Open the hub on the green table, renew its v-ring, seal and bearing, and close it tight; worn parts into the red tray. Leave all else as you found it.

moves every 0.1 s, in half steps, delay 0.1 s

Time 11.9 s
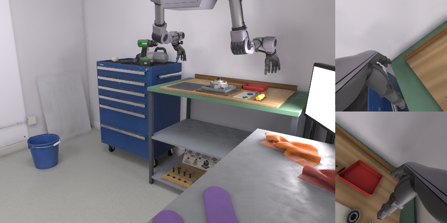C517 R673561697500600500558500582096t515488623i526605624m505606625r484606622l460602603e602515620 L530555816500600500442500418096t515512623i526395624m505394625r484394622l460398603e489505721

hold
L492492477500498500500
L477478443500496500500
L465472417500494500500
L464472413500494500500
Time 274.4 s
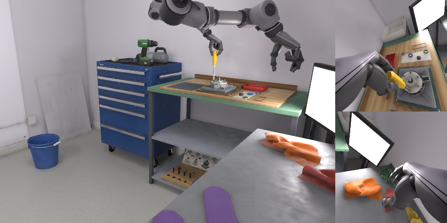C517 R614530503500600500600500499053t515513624i524581625m505581626r489540566l473538559e509479490 L584534713501600495400500498021t515475624i522439626m505439624r488457555l472460551e483466701

L497506497501390498500
L498506499503382499500
L500506500502378501500
L499506497502376501500
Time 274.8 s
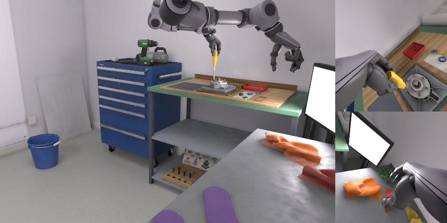C517 R614530503500600500600500499053t515513624i524581625m505581626r489540566l473538559e509480490 L584534713505600497432501427021t515475624i522439626m505439624r488457555l472460551e484481680

L499506497502374501500
L499506497501378503500
L499506497501378503500
L497506497501380503500
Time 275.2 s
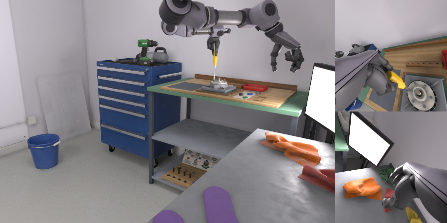C517 R614530503500600500600500499053t515513624i524581625m505581626r489540566l473538559e509480490 L585534714506600501515500401021t514475624i522439626m505439624r488457555l472460551e505490662

L497504497500408504500
L499504497500456504500
hold
hold
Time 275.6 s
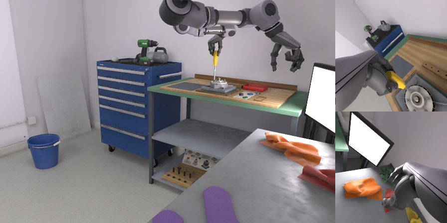C517 R614530503500600500600500499053t515513624i524581625m505581626r489540566l473538559e509480490 L584534713504600504563501422021t514475624i522439626m505439624r488457555l472460551e523489661

hold
L498500499
L498494499500508500500
L498494499500550500500
L499498502500594500500
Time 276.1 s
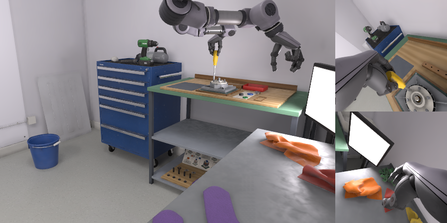C517 R614530503500600500600500499053t515513624i524581625m505581626r489540566l473538559e509480490 L584533713504600504558501419021t515475624i522439626m505439624r488457555l472460551e522489660

L497502501500618500500
L499498502500622500500
L502496501501622498500
L502498501501622498500
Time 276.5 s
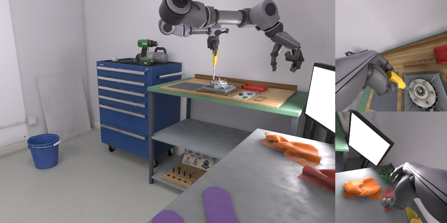C517 R614530503500600500600500499053t515513624i524581625m505581626r489540566l473538559e509479490 L584533713504600500478501402021t515475624i522439626m505439624r488457555l472460551e501490663

L500498500499624497500
L500496500499624497500
L501496498497612497500
L501498498496604498500
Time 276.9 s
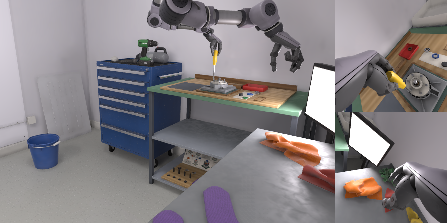C517 R614530503500600500600500499053t515513624i524581625m505581626r489540566l473538559e509479490 L584533713502600497410501456021t514475624i522439626m505439624r488457555l472460551e482478684

L500498500498600499500
L501496503498596499500
L501496503497594501500
L501496503497602501500
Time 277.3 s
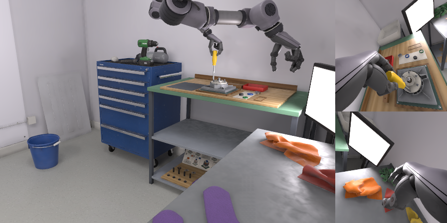C517 R614530503500600500600500499053t515513624i524581625m505581626r489540566l473538559e509479490 L584533713499600496403500526021t514475624i522439626m505439624r488457555l472460551e484465703

L502496501496610498500
L501496498496614498500
L502496496497618501500
L502496496499620502500
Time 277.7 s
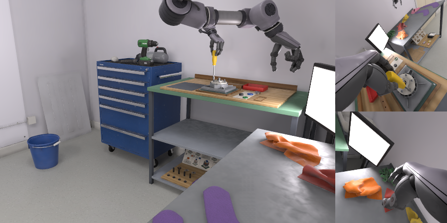C517 R614530503500600500600500499053t515513624i524581625m505581626r489540566l473538559e509480490 L584533713497600498452501588021t514475624i522439626m505439624r488457555l472460551e502467705

L501496498499618502500
L501496498498584504500
hold
L500498500500508504500
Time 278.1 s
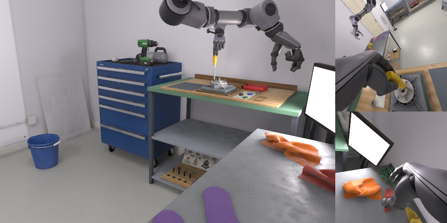C517 R614530503500600500600500499053t515513624i524581625m505581626r489540566l473538559e509480490 L584533713496600499519502598021t514475624i522439626m505439624r488457555l472460551e527471695

L500498500
hold
hold
L500502500
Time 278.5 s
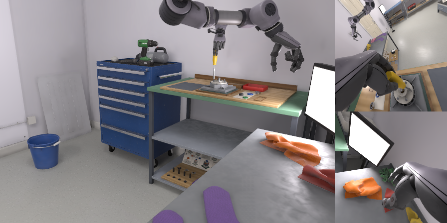C517 R614530503500600500600500499053t515513624i524581625m505581626r489540566l473538559e509479490 L584533713494600499520502598021t515475624i522439626m505439624r488457555l472460551e529471694

L501504498
L501508498
L501508498500492500500
L500506500500450500500
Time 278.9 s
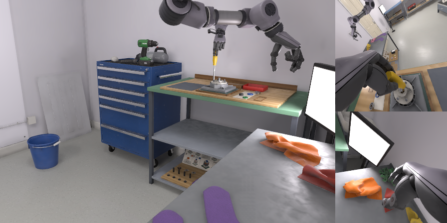C517 R614530503500600500600500499053t515513624i524581625m505581626r489540566l473538559e509479490 L584534713494600499519502598021t514475624i522439626m505439624r488457555l472460551e530471694

L497508501501406498500
L493506501500384500500
L495506498500378500500
L496506498499378497500
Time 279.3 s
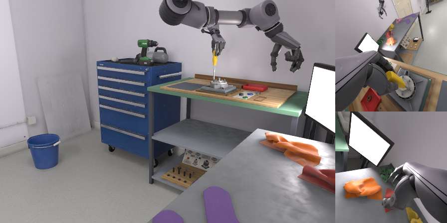C517 R614530503500600500600500499053t515513624i524581625m505581626r489540566l473538559e509479490 L584534713495600497454500589021t514475624i522439626m505439624r488457555l472460551e512469701

L496508500499386497500
L496508500499392497500
L497506497499398497500
L495506496501400498500
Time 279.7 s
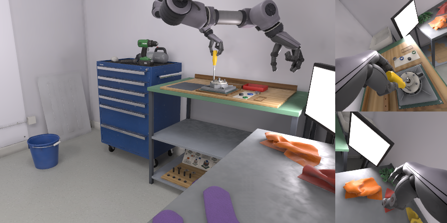C517 R614530503500600500600500499053t515513624i524581625m505581626r489540566l473538559e509479490 L585534713499600495404501527021t514475624i522439626m505439624r488457555l472460551e488464705

L497506497501402498500
L499506497501396498500
L499506497503390499500
L498506499502384501500
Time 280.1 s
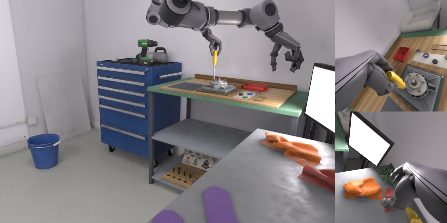C517 R614530503500600500600500499053t515513624i524581625m505581626r489540566l473538559e509479490 L584533713504600496410501456021t514475624i522439626m505439624r488457555l472460551e481474690

L498506499502378501500
L498506499502376501500t506462484i499520491m500520489
L499506497502376501500
L499506497501374503500
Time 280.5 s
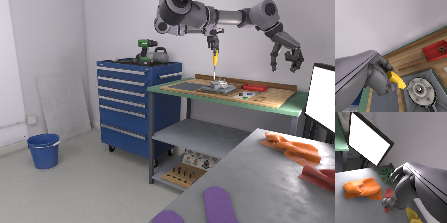C517 R614530503500600500600500499053t515513624i524581625m505581626r489540566l473538559e509480490 L584533713506600500476501403021t514475624i522439625m505439624r488457555l472460551e494488668

L500506496501374503500
L503498499501382503500
L501492498501422503500
L500486500501474503500
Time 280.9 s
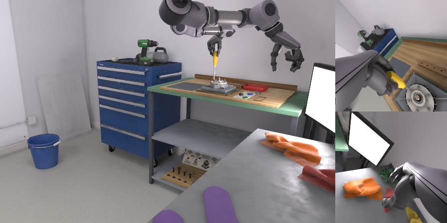C517 R614530503500600500600500499053t515513624i524581625m505581626r489540566l473538559e509480490 L584534713504600504558501418021t515475624i522439625m505439624r488457555l472460551e519490660

L498490499499538502500
L501496503500590500500
L497500501500616500500
L499498502500624500500
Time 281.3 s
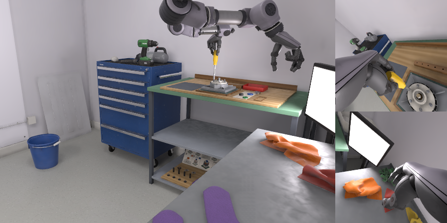C517 R614530503500600500600500499053t515513624i524581625m505581626r489540566l473538559e509479490 L584533713504600503525501403021t515475624i522439625m505439624r488457555l472460551e514490660

L502498501501624498500
L500498500501624498500
L500498500499622497500
L502498501497622497500
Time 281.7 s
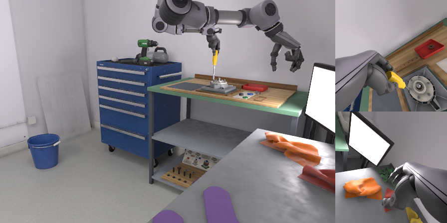C517 R614530503500600500600500499053t515513624i524581625m505581626r489540566l473538559e509479490 L584533713504600499440501420021t515475624i522439625m505439624r488457555l472460551e490486671

L500496500497616497500
L500496500498606499500
L500496500498600499500
L501496503498596499500
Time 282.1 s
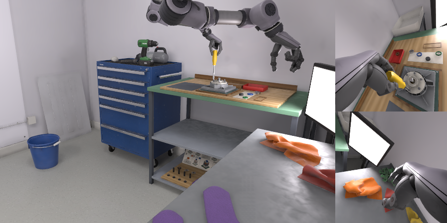C517 R614530503500600500600500499053t515513624i524581625m505581626r489540566l473538559e509479490 L584533713501600496400501490021t515475624i522439625m505439624r488457555l472460551e481471695

L501498503498596499500
L502498501496598500500
L503496499496602500500
L503494499496610498500
